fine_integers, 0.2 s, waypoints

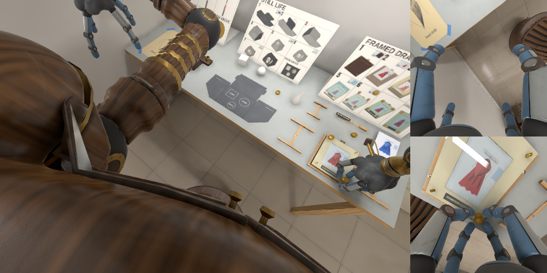R 481 -435 37, 0 0 -100, -39 -92 1, 33, tips 0 -27 179, 27 0 179, 0 26 179, -27 0 179. L 501 639 318, 0 0 -100, 0 -100 0, 195, tips 0 110 179, 110 0 179, 0 -110 179, -110 0 179. Base. Camera 91 27 745, 38 20 -90, 45 -89 0
48147,-43454,3678,30750,-6159,-60,3329,0,-2657,17869,2663,24,17866,39,2631,17912,-2673,6,17897,50104,63917,31752,31414,-8,-33,19540,0,10971,17885,10969,2,17886,-4,-10983,17879,-10981,-1,17880,0,0,0

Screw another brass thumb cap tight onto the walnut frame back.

48136,-43451,3693,30899,5721,-60,3340,0,-2543,17884,2496,39,17928,40,2643,17909,-2648,7,17925,50130,63917,31768,31409,-9,-17,19540,0,10971,17885,10970,2,17886,-4,-10983,17879,-10981,-1,17880,-26,58,-1
